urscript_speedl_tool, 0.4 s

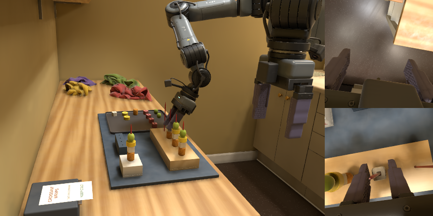R 42 371 981, -48 87 -13, -26 0 97, 32. L 225 178 514, 0 100 0, -27 0 96, 94. Base. Camera 471, 1 30 95, 100 -4 0

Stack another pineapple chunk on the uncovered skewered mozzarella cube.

speedl(in_tool([-0.079, 0.069, -0.068, 0.00, 0.00, 0.00]), a=5) # right
rq_move(148) # right
speedl(in_tool([0.000, 0.000, 0.000, 0.00, 0.00, 0.00]), a=5) # left
rq_move(0) # left
set_base([0.000, 0.000, 0.000])
